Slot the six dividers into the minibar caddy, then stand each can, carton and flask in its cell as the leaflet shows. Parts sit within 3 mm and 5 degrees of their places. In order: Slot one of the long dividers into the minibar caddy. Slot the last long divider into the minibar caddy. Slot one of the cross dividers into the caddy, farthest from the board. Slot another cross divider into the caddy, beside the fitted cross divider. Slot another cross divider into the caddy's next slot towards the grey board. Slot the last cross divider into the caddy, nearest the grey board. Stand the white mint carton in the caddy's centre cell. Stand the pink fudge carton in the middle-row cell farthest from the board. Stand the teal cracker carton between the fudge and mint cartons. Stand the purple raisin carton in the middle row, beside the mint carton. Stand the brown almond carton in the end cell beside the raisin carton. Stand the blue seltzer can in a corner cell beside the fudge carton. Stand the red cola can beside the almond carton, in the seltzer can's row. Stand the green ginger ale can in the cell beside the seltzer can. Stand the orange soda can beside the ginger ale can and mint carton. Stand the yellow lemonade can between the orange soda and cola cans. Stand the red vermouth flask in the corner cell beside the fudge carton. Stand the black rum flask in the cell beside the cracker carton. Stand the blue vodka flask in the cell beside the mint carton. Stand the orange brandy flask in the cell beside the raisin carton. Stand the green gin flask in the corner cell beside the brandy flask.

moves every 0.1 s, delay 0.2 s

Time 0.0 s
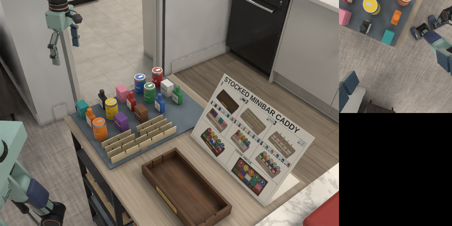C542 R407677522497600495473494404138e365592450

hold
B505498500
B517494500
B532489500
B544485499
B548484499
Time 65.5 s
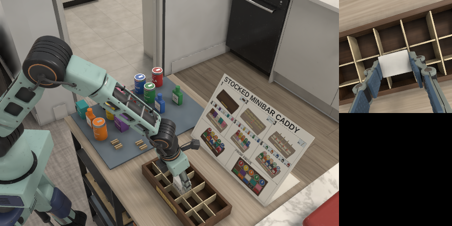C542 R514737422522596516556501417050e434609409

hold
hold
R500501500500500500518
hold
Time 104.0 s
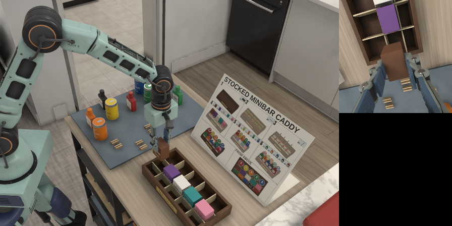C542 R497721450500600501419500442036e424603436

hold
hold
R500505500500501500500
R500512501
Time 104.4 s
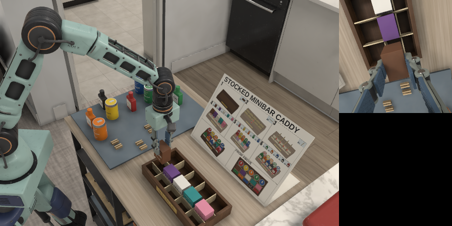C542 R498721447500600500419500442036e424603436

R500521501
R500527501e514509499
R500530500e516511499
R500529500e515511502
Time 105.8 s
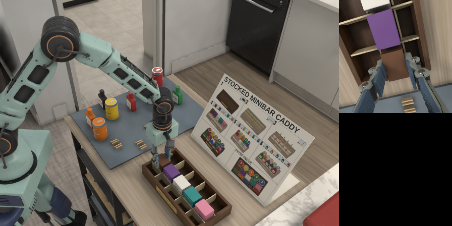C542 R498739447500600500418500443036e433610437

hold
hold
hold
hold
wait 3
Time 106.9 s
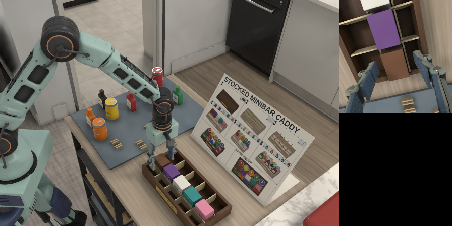C542 R498739447500600500418500443069e433610437

R495465524500494500500
R492470538500489500500
R489480548500485499500
R489490551499483499500
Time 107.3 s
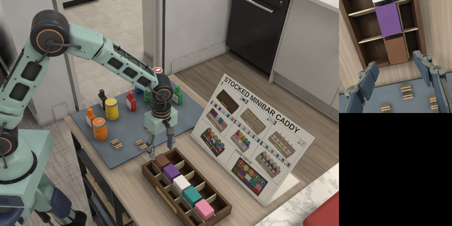C542 R497727452500600500421500439069e427605437

R488496551500482499500
R489500549500481499500
R489501547500481499500
R490502545500481499500
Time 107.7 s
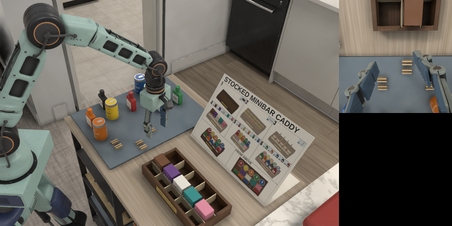C542 R492722474502600500438501422069e423604443

R491501543500481498500
R490502542500481498500
R490501542501481499500
R491501541501482499500
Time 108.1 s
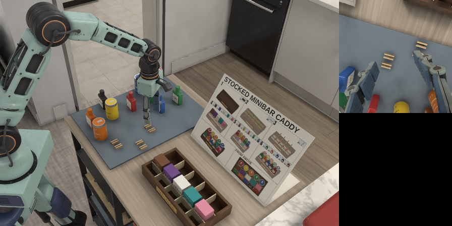C542 R487722493504600500463501407069e423607450

R491501542500481499500
R490502542500481498500
R490502542501481498500
R490501543501481499500
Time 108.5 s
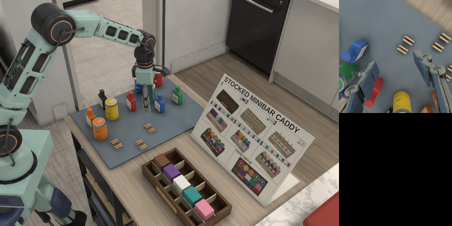C542 R483723512505600501491501400069e424611457

R490501544500481499500
R490501547500481498500
R488502549500481498500
R488502550500481498500
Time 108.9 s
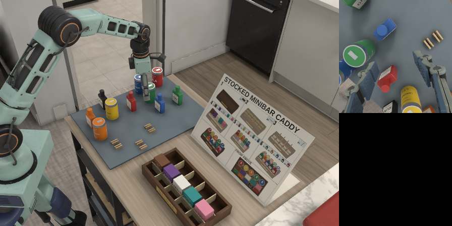C542 R479723530506600502520501402069e426617465

R489502550501482499500
R490502549501484499500
R491501543501487499500
R492501532501492499500
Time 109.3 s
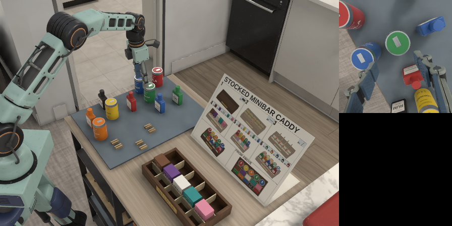C542 R474724552507600504547500412069e427627477

R496501518501496499500
R499500507
hold
R500500500
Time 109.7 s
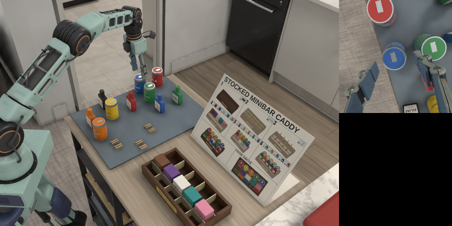C542 R471725566508600505558500419069e426637486

R500500500500500500500
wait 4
R501500499
hold
hold
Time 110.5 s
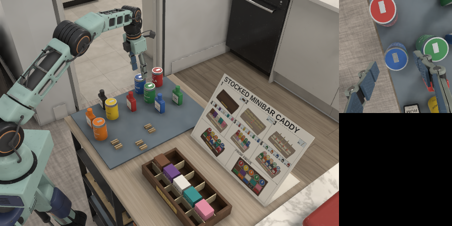C542 R471725566508600506559500419069e426638486

hold
R500504500
R500509500
R500516500
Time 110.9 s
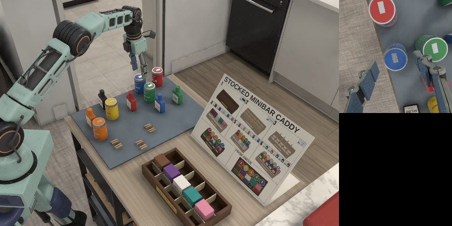C542 R471725566508600506559500419069e426638486

R500519501
R500517501
R500512500
R500506500
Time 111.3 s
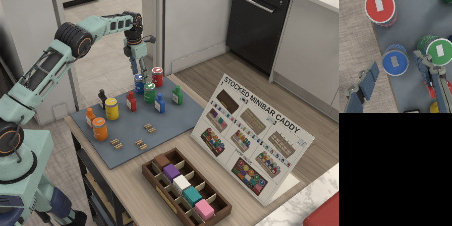C542 R471732566508600505559500419069e426640486

hold
hold
hold
R500499500500500500473
hold
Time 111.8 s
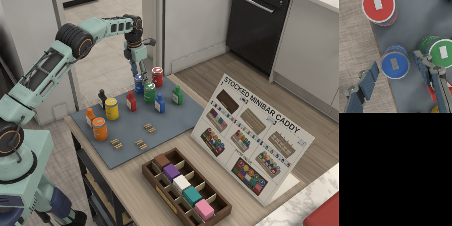C542 R471734566508600506559500419069e427641487

R500500500
hold
hold
hold
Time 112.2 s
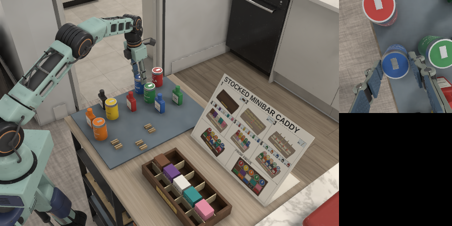C542 R471734566508600506559500419049e427641487

R500496500
R500487500500500500490
R500472500
R500457500
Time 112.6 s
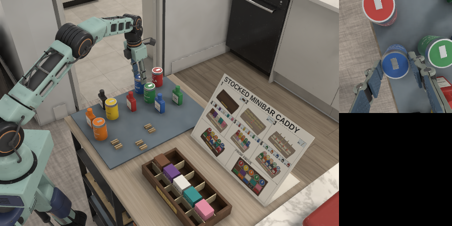C542 R471733566508600505559500419049e427641487

R502449496
R505447489
R511455476
R516468463
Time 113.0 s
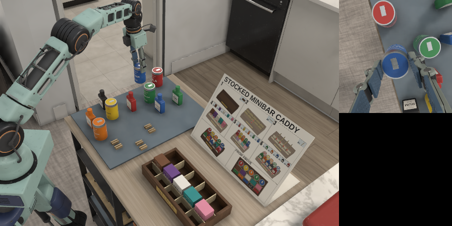C542 R471714565508600506559500419049e425635485

R521481454
R522490450
R523497449
R523501449
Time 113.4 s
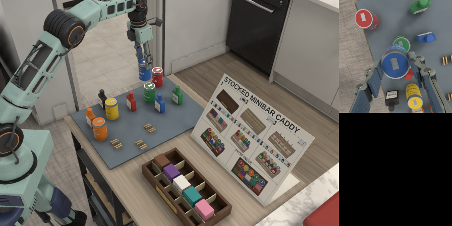C542 R479702549508599506559500419049e426623473

R523502449
R523503448
R523503447
R523502449
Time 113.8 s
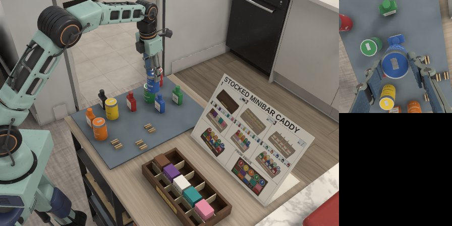C542 R489703527508600506559500419049e427614459

R523502449499501500500
R522503449e505494475
R522503449
R523503449
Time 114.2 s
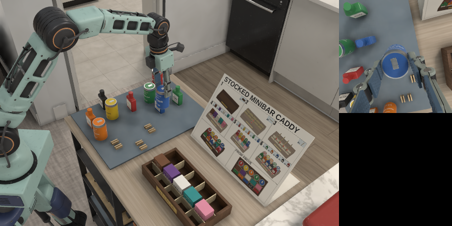C542 R499704504508600506558500418049e428609447

R523503449
R523502449
R523503449
R523503448
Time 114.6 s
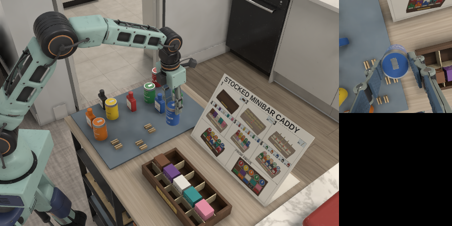C542 R509705482508600506558500419049e431608437

R523503449
R523503449
R523503448
R523503448
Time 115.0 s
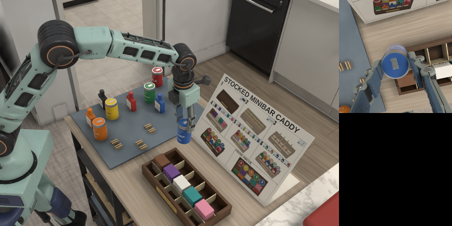C542 R519707459507600506558500419049e434609428

R523503448
R523503450
R523503449499501499500
R524504448
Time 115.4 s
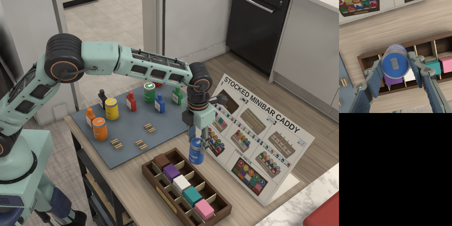C542 R529708437507600506558501419049e440613420

R522505451
R521507453
R517509462
R511510475
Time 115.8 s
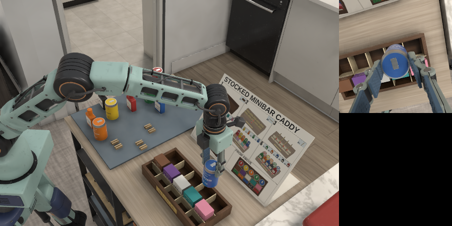C542 R539711415508600505557500418049e446621411

R506507488
R502503495
R500500499500500500500
hold
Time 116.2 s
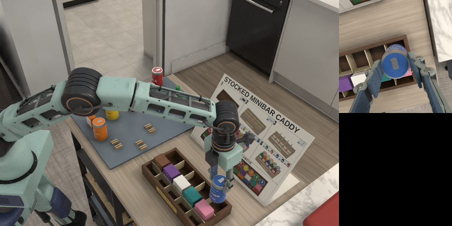C542 R543714405508600505557500418049e451628407

hold
R500505501
R500511501
R500520501
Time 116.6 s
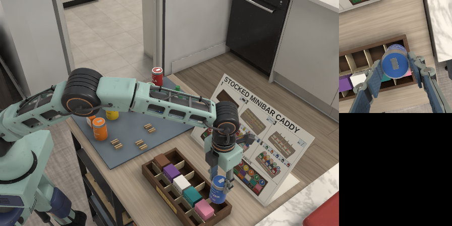C542 R543715405508600505557500418049e451628406

R499526500501500500500
R500530500
R500528500
R500522501
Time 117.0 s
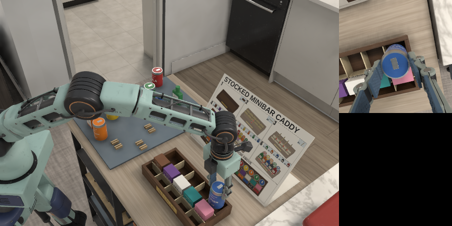C542 R543724405508600506557501418049e453630406

R500514500
R500506500
R499501500
hold
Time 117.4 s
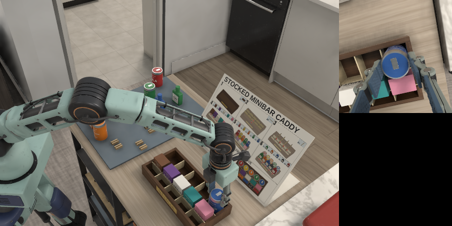C542 R543733406508600506557501418049e455634405

hold
R500500500500500501520
hold
hold
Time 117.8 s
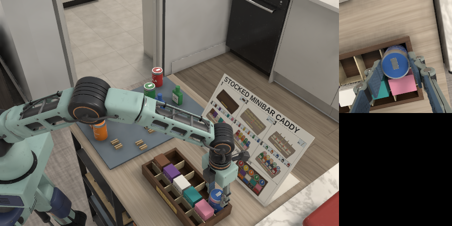C542 R543733406508600506557500418049e454633405

hold
hold
hold
R500496500
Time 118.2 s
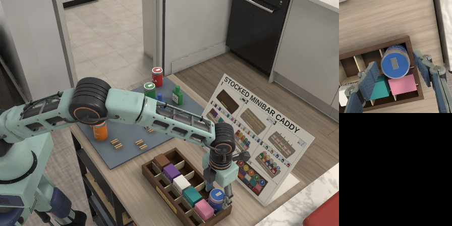C542 R543733406507600506557501418069e455634405

R500489500
R499476503
R498463508
R494460519500500499500
R490466533501500499500
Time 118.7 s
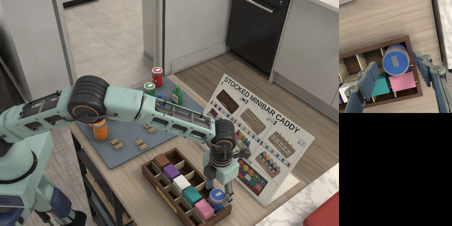C542 R543728406507600506557501418069e454632406

R486477544501500499500
R485488550501500499500
R484497551501500499500
R484502553502500498500
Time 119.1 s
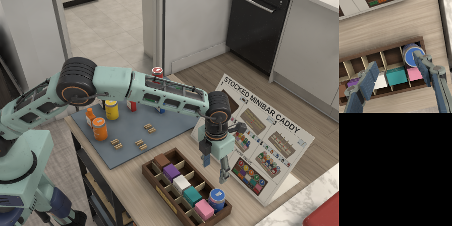C542 R539713419509599507557500418069e447622411

R484504552502500498500
R484503552502500498500
R484503554502500498500
R484504552502500498500
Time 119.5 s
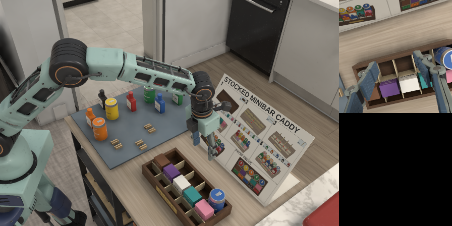C542 R532713441512599509557500418069e442615420

R484504552502500498500
R484504552502500497500
R484504552502500497500
R484504553502500498500
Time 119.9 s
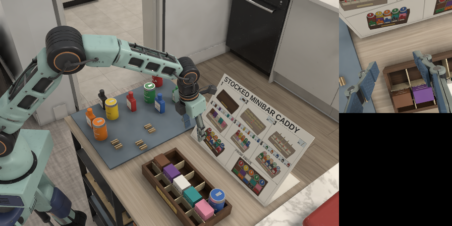C542 R525715464516598511557500418069e438612429

R484504553502500498500
R484504553502500497500
R484504552502500497500
R484504552502500497500
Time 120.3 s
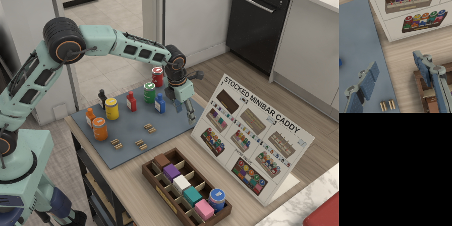C542 R518717487519597513557500418069e435611439

R485504552503500497500
R484504552503500498500
R484504552502500498500
R484504553502500497500
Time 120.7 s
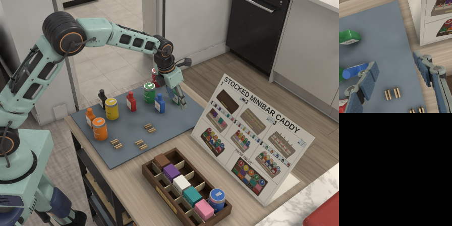C542 R511719510524596516557500418069e432613450

R484505552502500497500
R484504552502500497500
R484504553502500497500
R483504552
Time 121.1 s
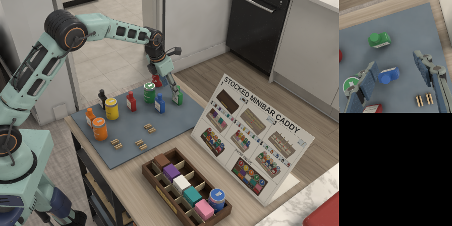C542 R505720533527594518556500417069e430618462

R484504552502500498500
R484505553502500498500
R484505551502500498500
R485504548502500498500
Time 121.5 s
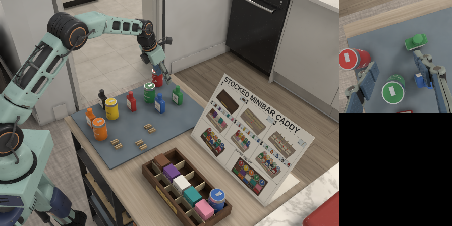C542 R497722555530593520556500417069e427626475

R488503539
R492502527501499498500
R497501515
R499500506
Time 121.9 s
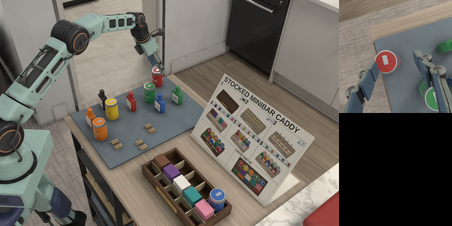C542 R491724576532592521556500417069e424639488

hold
hold
hold
R500504500500501500500
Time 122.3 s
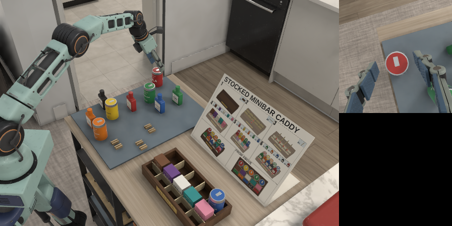C542 R490724580533592522557499418069e423642490

R500509500
R500515500500501500500
R500519500
R500517500
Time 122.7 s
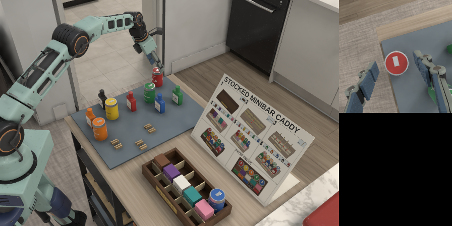C542 R490726580533592522556499417069e423642491

R500511501
R500505500
R500502500
hold
